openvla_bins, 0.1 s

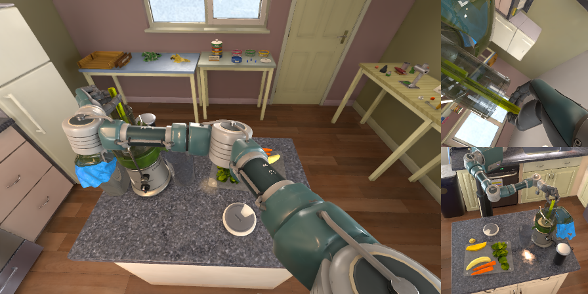R -340 -159 565, 28 -62 73, -96 -20 19, 15, tips 15 31 124, 24 61 125, 6 62 125, -10 43 56, -22 41 51. Base. Head -28 45. Camera 724, 0 -71 -71

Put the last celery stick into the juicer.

128 129 129 128 128 128 1 128 128 128 128 128 128 128 128 128 128 128 128 128 128 128 128 128 128 128 128
